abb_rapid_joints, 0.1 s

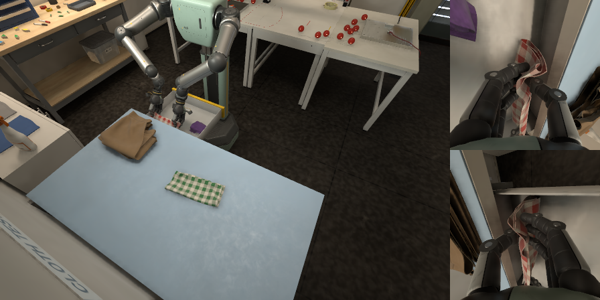R joints 77 25 -117 98 -46 -46 -25, 562 -105 769, 52 -1 -85, -85 0 -52, 1, tips 0 -10 144, 23 2 145, 0 8 148, -23 2 145. L joints 81 20 -124 97 -44 -42 -21, 563 91 767, 52 -1 -86, 86 -1 52, 0, tips 0 7 145, 23 -1 145, 0 -11 149, -23 0 145. Torso joints 762. Base. Camera 1291 866 1824, -53 -29 -80, -48 88 0
T_ROB_R: MoveAbsJ [77.1,24.8,-117.3,98.1,-46.2,-45.7,-25.2], vmax, fine, tool0;
T_ROB_R: g_MoveTo 0.9;
T_ROB_R: Set_thumb [0.0,-10.4,143.8];
T_ROB_R: Set_index [23.0,1.6,144.9];
T_ROB_R: Set_middle [0.0,8.2,148.0];
T_ROB_R: Set_ring [-23.0,2.0,145.1];
T_ROB_L: MoveAbsJ [81.2,20.4,-123.5,97.2,-43.7,-42.5,-20.7], vmax, fine, tool0;
T_ROB_L: g_MoveTo 0.3;
T_ROB_L: Set_thumb [0.0,7.1,145.2];
T_ROB_L: Set_index [23.0,-1.5,145.4];
T_ROB_L: Set_middle [0.0,-10.9,148.6];
T_ROB_L: Set_ring [-23.0,0.2,145.3];
Set_torso [762.4];
Set_base [0.0,0.0,0.0];

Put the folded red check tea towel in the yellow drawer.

T_ROB_R: MoveAbsJ [75.9,24.9,-119.4,98.5,-41.7,-48.6,-27.3], vmax, fine, tool0;
T_ROB_R: g_MoveTo 0.0;
T_ROB_R: Set_thumb [0.0,-2.7,140.6];
T_ROB_R: Set_index [23.0,0.9,144.7];
T_ROB_R: Set_middle [0.0,-1.0,144.6];
T_ROB_R: Set_ring [-23.0,0.3,144.4];
T_ROB_L: MoveAbsJ [79.6,20.2,-125.3,97.5,-40.1,-46.3,-21.8], vmax, fine, tool0;
T_ROB_L: g_MoveTo 0.0;
T_ROB_L: Set_thumb [0.0,-3.1,140.4];
T_ROB_L: Set_index [23.0,0.3,144.6];
T_ROB_L: Set_middle [0.0,0.0,144.5];
T_ROB_L: Set_ring [-23.0,1.5,144.7];
Set_base [0.1,0.0,0.0];
